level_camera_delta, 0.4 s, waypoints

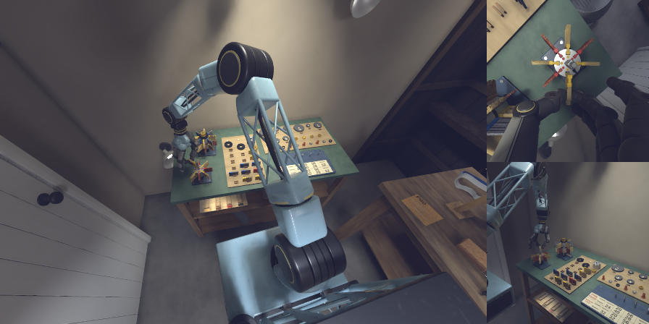R -301 764 620, 3 99 -16, -58 -11 -81, 3, tips 0 -13 176, 30 79 178, 0 13 179, -30 19 178. Camera 904, 0 79 62, 100 0 0

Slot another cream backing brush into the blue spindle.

R500504499499500500497t500509496i500501500m500486494r500500500
